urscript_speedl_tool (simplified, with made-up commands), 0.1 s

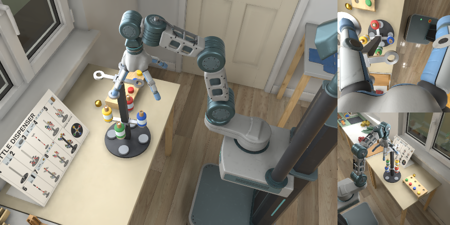R -93 856 829, 6 100 0, 59 -4 -80, 160, tips 0 -116 145, 120 0 140, 0 121 140, -114 0 146. Base. Camera 1281, 2 78 62, 100 -2 0

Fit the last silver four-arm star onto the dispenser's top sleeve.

speedl(in_tool([0.005, 0.009, -0.053, 0.00, 0.00, 0.00]), a=5)
rq_move(0)
set_thumb([0.000, 0.000, 0.000])
set_index([0.000, 0.000, 0.000])
set_middle([0.000, 0.000, 0.000])
set_ring([0.000, 0.000, 0.000])
set_base([0.001, 0.000, -0.01])
